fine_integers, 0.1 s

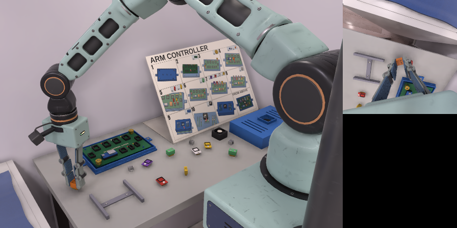R 538 228 38, 1 0 -100, 86 51 1, 21. Base. Camera -210 449 598, 72 -52 -45, -59 -81 -1
53760,22761,3817,15528,27211,94,2062,0,0,0

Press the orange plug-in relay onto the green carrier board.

53956,22211,6617,16814,26433,87,0,6,1,0
